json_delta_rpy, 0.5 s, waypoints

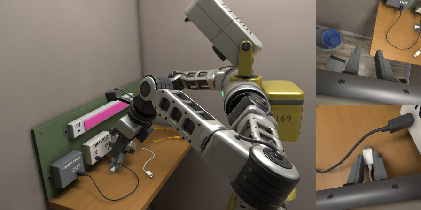R 553 -37 18, 24 62 -74, 93 -36 0, 18. L 389 317 289, 56 -14 -82, -24 -97 0, 28. Base. Camera 147 926 614, 20 -93 -31, -98 -19 -5

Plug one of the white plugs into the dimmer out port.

{"right": {"position": {"x": -6.1, "y": -16.5, "z": 7.0}, "rotation": {"roll": 0.0, "pitch": -0.1, "yaw": -1.0}, "grip": 0.08}, "left": {"position": {"x": 0.0, "y": 0.2, "z": 0.6}}, "base": {"forward": 0.1, "left": 0.0, "turn_left": 0.0}}
